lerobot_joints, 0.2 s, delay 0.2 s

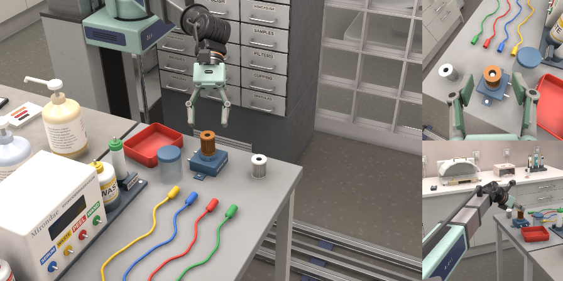R joints 38 96 112 112 -30 -51 -141, 652 -591 110, 31 -74 -60, -92 -38 0, 62. Torso joints 546. Camera 1161 -1504 812, -39 71 -59, 89 46 -4
{"j1.pos": 38.5, "j2.pos": 96.0, "j3.pos": 111.7, "j4.pos": 111.7, "j5.pos": -29.9, "j6.pos": -50.8, "j7.pos": -141.5, "grip.pos": 65, "t1.pos": 545.9}

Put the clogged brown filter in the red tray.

{"j1.pos": 39.8, "j2.pos": 92.4, "j3.pos": 124.6, "j4.pos": 124.5, "j5.pos": -30.4, "j6.pos": -47.0, "j7.pos": -140.6, "grip.pos": 65, "t1.pos": 545.9}
